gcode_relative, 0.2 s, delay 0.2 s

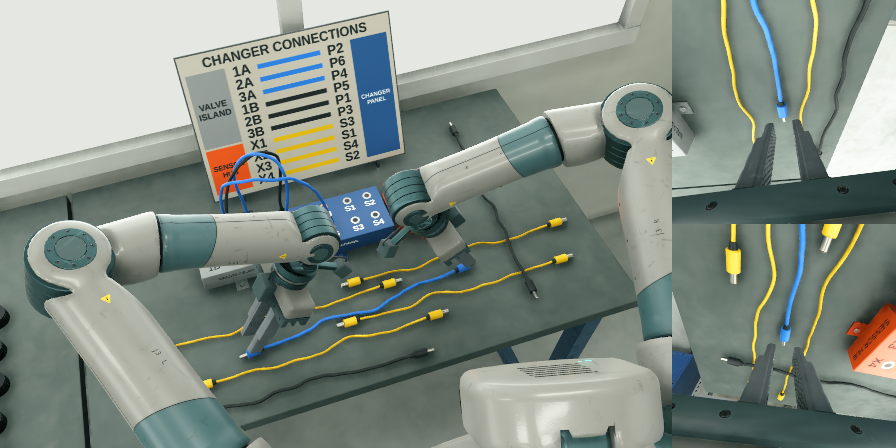R 545 -154 57, 8 -48 -87, 99 16 0, 24. L 472 256 57, -9 49 -87, -98 -18 0, 24. Base. Camera -70 203 1053, 59 -11 -80, -24 -97 -4

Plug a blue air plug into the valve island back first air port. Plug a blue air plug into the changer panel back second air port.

T1 G91 G1 X-0.5 Y0.7 Z-16.1 A0.2 B0.0 C0.2 S24.3
T2 G91 G1 X-0.2 Y-0.4 Z-17.2 A-0.2 B0.0 C-0.2 S24.3
